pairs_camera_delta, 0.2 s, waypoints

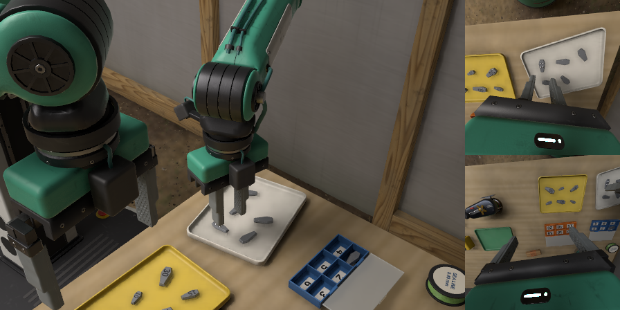R -121 88 466, 0 80 60, 57 -49 66, 110. L -5 86 775, 1 81 59, 83 -34 45, 30. Camera 588, 0 -80 -60

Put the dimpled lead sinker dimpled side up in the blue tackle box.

R: position x=+1 y=-1 z=+0 rotation rx=-0.1 ry=+0.0 rz=+0.0 | L: position x=-13 y=-5 z=+9 rotation rx=+0.1 ry=-8.2 rz=-6.0 grip=-1
